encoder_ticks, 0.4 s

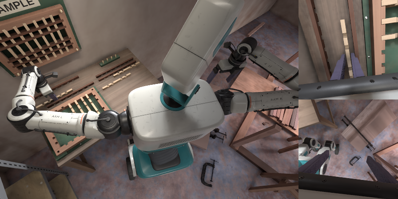R joints 46 117 -22 138 -57 93 -146, 225 -370 1039, 0 0 -100, 0 -100 0, 128. L joints 89 76 -106 71 95 -74 -71, 431 584 817, 0 0 -100, -91 -42 0, 19. Torso joints 338. Base. Camera -162 194 1729, 45 -19 -87, -24 -97 9
2573,3378,1801,3620,1394,3111,382,128,3060,2911,847,2857,3133,1204,1241,19,338,0,0,2048

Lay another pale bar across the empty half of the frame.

2573,3379,1800,3620,1394,3111,382,128,3060,2910,847,2856,3133,1203,1241,0,338,0,0,2048
